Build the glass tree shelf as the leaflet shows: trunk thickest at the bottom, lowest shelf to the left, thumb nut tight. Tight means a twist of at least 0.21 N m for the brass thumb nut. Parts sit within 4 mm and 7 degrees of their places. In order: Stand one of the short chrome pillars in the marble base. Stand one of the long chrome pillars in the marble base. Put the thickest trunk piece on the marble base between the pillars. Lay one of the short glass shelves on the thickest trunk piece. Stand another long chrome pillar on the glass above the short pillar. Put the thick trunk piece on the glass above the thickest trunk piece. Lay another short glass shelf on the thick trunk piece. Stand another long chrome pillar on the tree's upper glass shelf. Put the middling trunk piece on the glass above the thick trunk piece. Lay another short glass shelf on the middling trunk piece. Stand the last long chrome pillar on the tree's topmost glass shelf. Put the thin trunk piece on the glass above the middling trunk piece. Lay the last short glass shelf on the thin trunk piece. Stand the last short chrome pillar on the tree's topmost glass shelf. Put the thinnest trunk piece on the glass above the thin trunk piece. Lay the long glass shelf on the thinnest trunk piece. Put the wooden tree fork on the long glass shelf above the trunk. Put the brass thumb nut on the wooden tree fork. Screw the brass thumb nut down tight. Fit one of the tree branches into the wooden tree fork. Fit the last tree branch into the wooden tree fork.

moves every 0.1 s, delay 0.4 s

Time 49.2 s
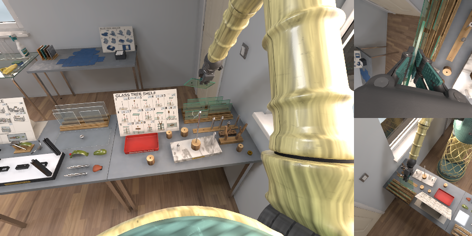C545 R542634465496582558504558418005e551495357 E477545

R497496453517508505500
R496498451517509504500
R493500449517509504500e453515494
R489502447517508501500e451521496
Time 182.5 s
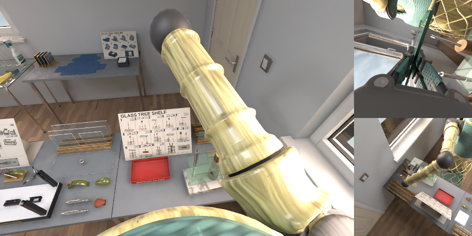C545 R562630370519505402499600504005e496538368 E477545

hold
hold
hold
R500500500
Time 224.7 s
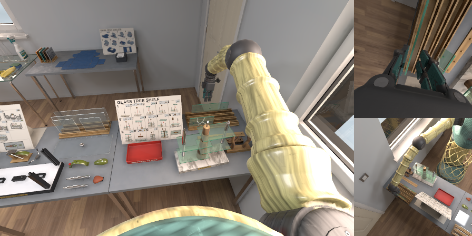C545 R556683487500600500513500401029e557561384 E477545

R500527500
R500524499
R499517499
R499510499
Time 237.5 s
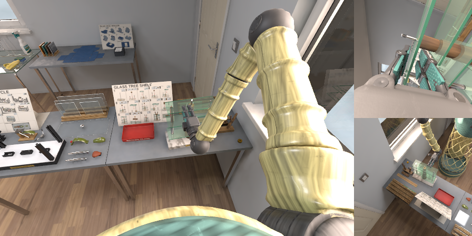C545 R515649413479498598500600502024e569539378 E477545

R527477507489499498500e541451468
R526477511488499498500e523443465
R525478511487499498500e498435464
R526477511487499497500e478431463
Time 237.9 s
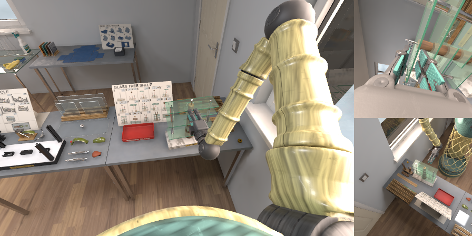C545 R523644402478507597502600493024e578534375 E477545

R529477516486500496500e468432460
R534479524484501496505e480439455
R537484533482501495500e494454458
R536491539482501494506e499468469
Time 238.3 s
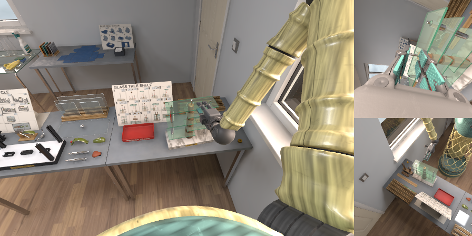C545 R534635407477525594505597476024e587510361 E477545

R532499543483502493500e495483485
R526506546484502493504
R523509547485502493500
R523511547485502493504
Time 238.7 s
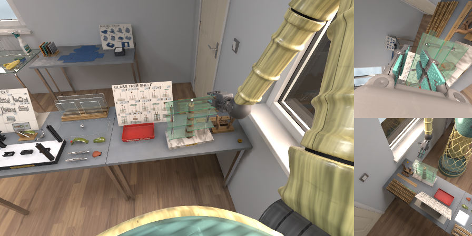C545 R549628419479547586511588454031e581486344 E477545

R523514546486503494500
R523518545485503494504
R521524541484502494500
R520531537483502494500
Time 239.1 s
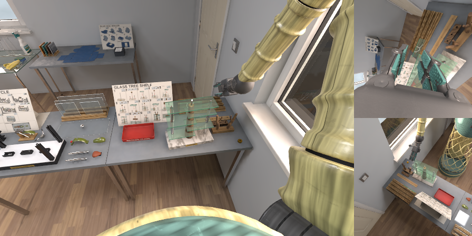C545 R561630438486567573518574435039e580484341 E477545

R519539528483503495500
R517546519483503497500
R513550509483502498500e502546529
R510552501484502499500
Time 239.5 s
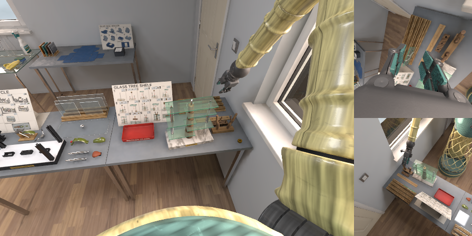C545 R571640457495583555521555419044e578493351 E477545

R506552495486503500500
R505553491486503500500
R505551490487502500500
R505549491488502500500
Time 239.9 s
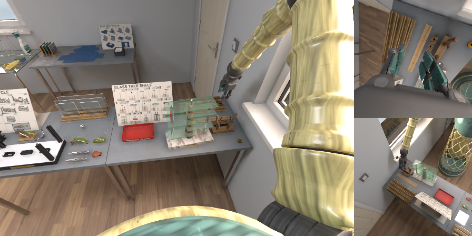C545 R578660464500595532519531407044e579512364 E477545

R504544492489502501500
R502538494492502501500
R501530496496501500500
R500522497498500500500
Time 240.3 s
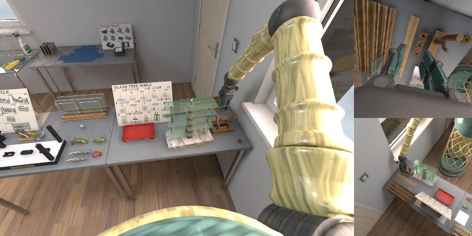C545 R580683461501599511516511402044e580532374 E477545

R500514498
R500508499
R500503500
hold
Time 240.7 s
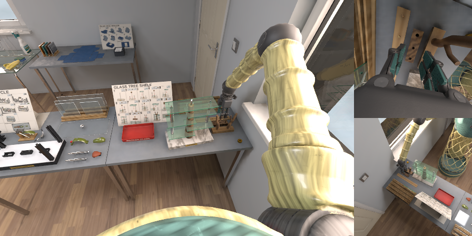C545 R581698459500600500513500401044e579548379 E477545

hold
hold
hold
hold
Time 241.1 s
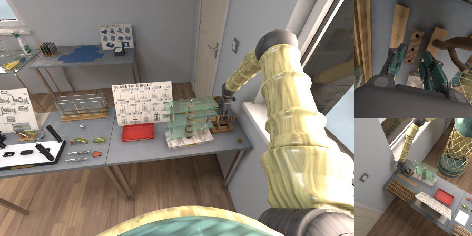C545 R581702458500600500513500401044e580553379 E477545

R499499500
hold
hold
R499499499
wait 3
R500509500
R500519500
R500526499
R500527500
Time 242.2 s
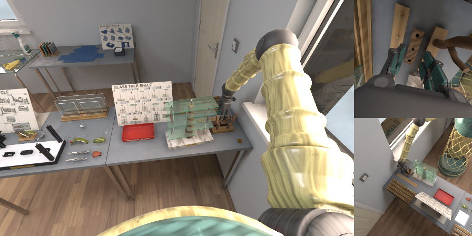C545 R581702459500600500513500401044e580552380 E477545

R500525499
R499522499
R499515499
R499509499
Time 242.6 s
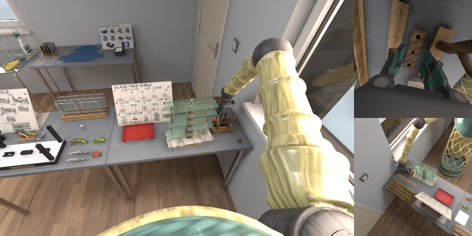C545 R581710459500600500514500401044e579559381 E477545

hold
R500500499
R500499499500501500460
R500500499500501500460
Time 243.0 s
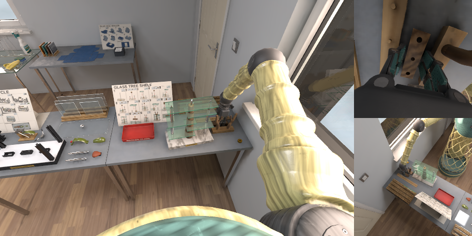C545 R581719458500600500514500401044e578567382 E477545

R499500500500500500460
R499499500500500500466
hold
hold
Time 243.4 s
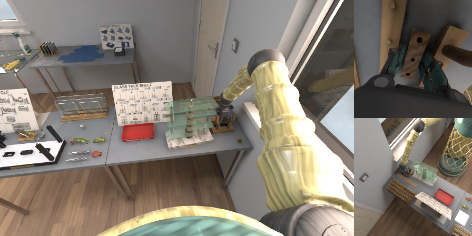C545 R581720458500600500513500401038e578568382 E477545

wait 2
R499485499
R498469500500499499500e497472498
R495453502501499499500e493458496
R491446502501499498500e491453494
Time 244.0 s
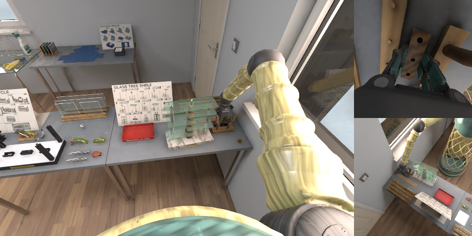C545 R581720459500600500513500401033e578568382 E477545

R487442503502499497500e488451493
R485444504502499497500e484453492
R484444505502499497500
R484444506503499497500
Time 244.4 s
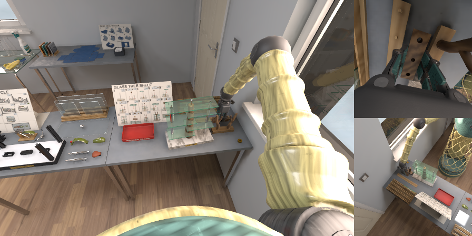C545 R580706459501600501514501401033e577558381 E477545

R484444505503499497500
R484444505502498497500
R484444505502498497500
R483445504502499497500
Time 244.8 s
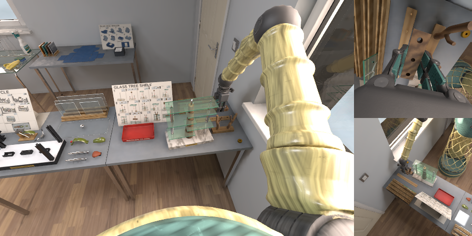C545 R574682461505600505515505401033e572537377 E477545

R481446501502499497500
R478448496501499498500
R474451488499499499500
R470457480497499501500
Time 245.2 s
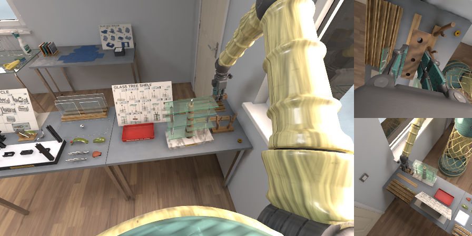C545 R567658463508599510518508402033e566519371 E477545

R467465471495499502500e489470479
R465472465493499503500e491473480
R463479461492500504500e495477482
R462484458491500505500e498480483
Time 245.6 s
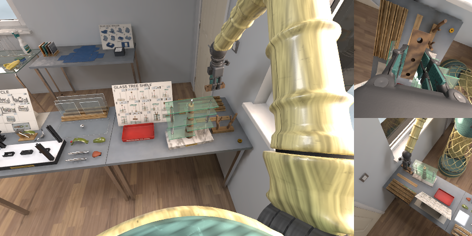C545 R558637460511599511519509402033e559504363 E477545

R463488457491500505500e498483484
R463489458493500505500e497483484
R462492460496500504500
R463495462499499502500
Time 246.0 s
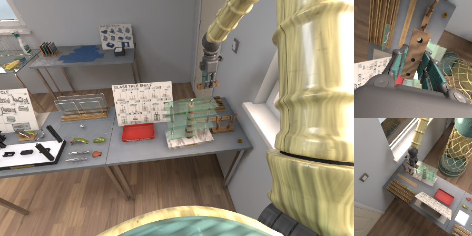C545 R543626446506600502520501402033e555492354 E477545

R466498466502499501500
R472501473504500500500
R482506484503500500500
R492511495502500500500
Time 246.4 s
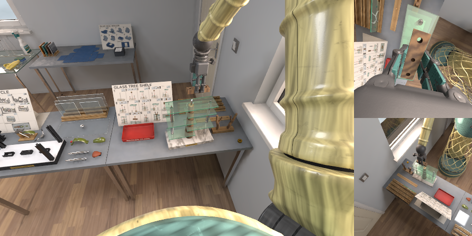C545 R527622428500600495520495402033e552483346 E477545

R498510502
R501507503
hold
hold
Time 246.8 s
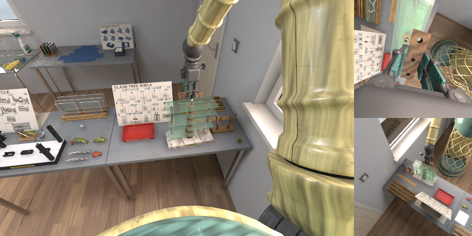C545 R517623419500600500521499402033e545478341 E477545

hold
hold
R500500501
hold
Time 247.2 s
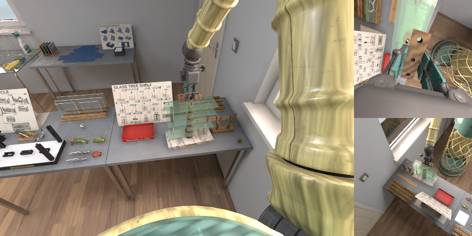C545 R517626420500600500521500402033e544480342 E477545

hold
hold
hold
hold
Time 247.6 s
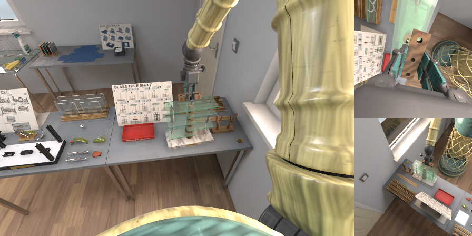C545 R517626420500600500521500402033e544479342 E477545

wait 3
R505503509
R511508517
R511513518
R508515513
R503511506501499500500
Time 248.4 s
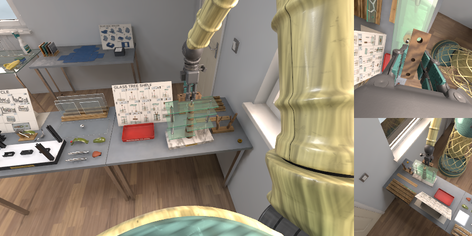C545 R517626420500600500521500402033e544480342 E477545

R500506500
R500506498
R501508499
R500508501
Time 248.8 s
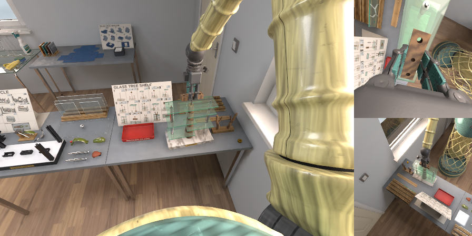C545 R521632427500600499521499402033e546485347 E477545

R498504501
R498501499
R499500497
R500501498
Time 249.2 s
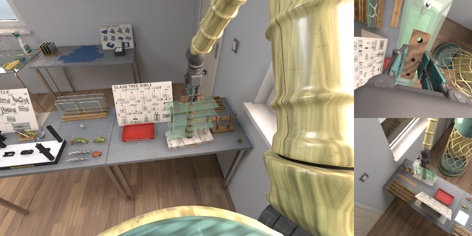C545 R522635427500600500521500402033e547487350 E477545

R501501500
R501502500
R500502500
R499502500
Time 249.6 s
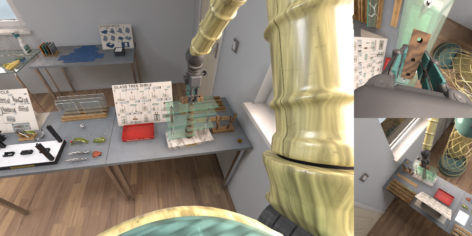C545 R521636427500600501521501402033e546487350 E477545

hold
hold
hold
R500504499
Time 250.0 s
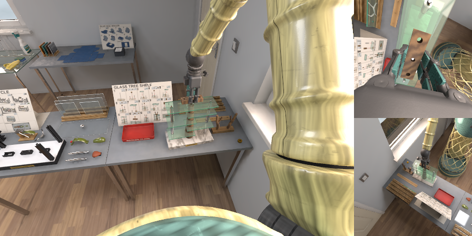C545 R522637427500600500521500402033e546488351 E477545

R500510499
R499512500
R499510500500500500521
hold
R500501499
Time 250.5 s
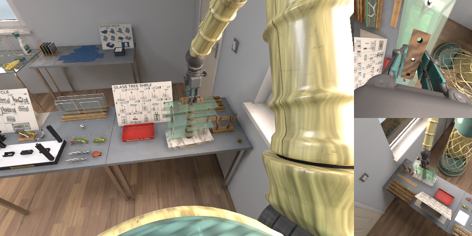C545 R521638427500600500521500402033e546489351 E477545

hold
hold
hold
hold
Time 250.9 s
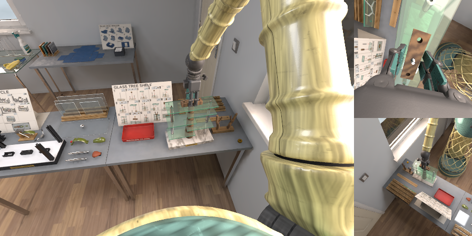C545 R521642427500600500521500402053e545491353 E477545

R500485499e499492493
R501471499500502500500e501483485
R505466497503510501500e503477479
R511470495506518502500e502476476
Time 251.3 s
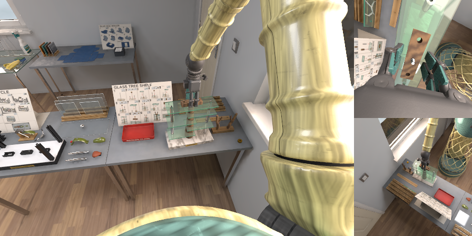C545 R521642427500600500521500402054e545491353 E477545

R516479495507525503500e498478476
R519488495508528504500e494482479
R521493495508529504500e490485482
R522495494508529504500
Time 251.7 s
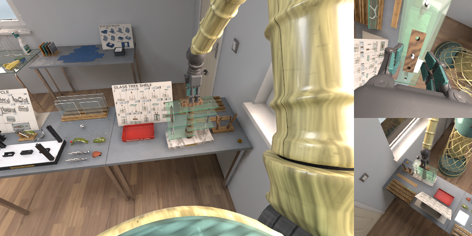C545 R522633426500600502515502401054e546485348 E477545

R526496493509529503500
R530499492509530502500
R534501492508530502500
R538504493508530502500
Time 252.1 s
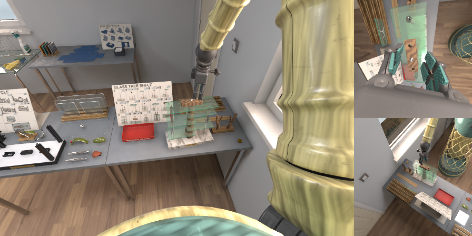C545 R530626424497599515475513404054e544477339 E477545

R542507493508529502500
R545510492508529502500
R546513491508530502500
R545518492508530502497
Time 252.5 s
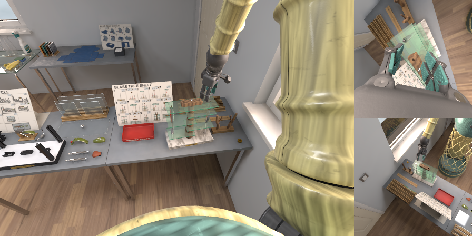C545 R543626421502596528436522426054e539473334 E477545

R542526492508529502500
R540533493508529502500
R536540494507528503500
R531545496507525503500
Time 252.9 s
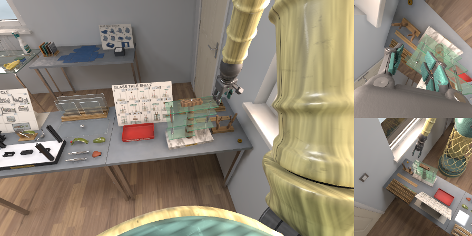C545 R562630418512592536410526464054e538474335 E477545

R525549497507523503500
R520551497506521504500e531538534
R517552498506519504500
R517552498506519503500
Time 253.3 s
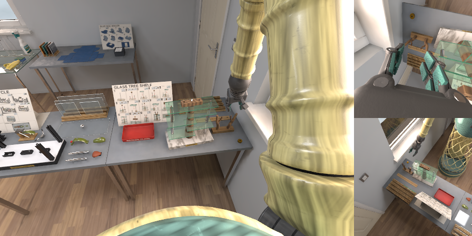C545 R580643415525589539403523508051e541483346 E477545

R517553497506519503500
R516552498507518504500
R516550498507518504500
R516547498506517504500
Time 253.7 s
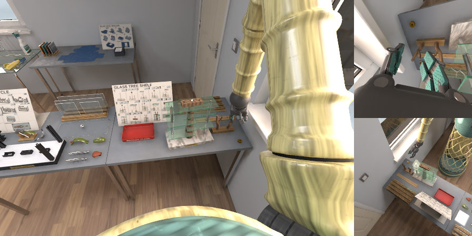C545 R589664414532587538410516540051e553499360 E477545

R513541500504513503500e529540513
R510534501503509502500e524534509
R507526501502505501500
R505519501501502501500
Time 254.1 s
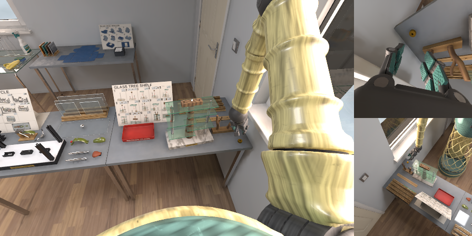C545 R597687413538585536424507565051e566519371 E477545

R502511502
R501506500
hold
hold
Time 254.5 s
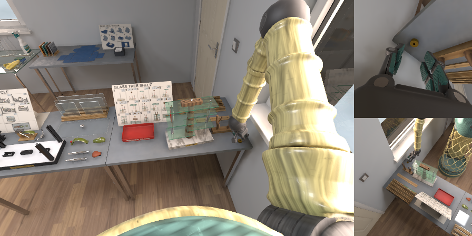C545 R602702413541585534435501576051e575534375 E477545

hold
hold
hold
hold
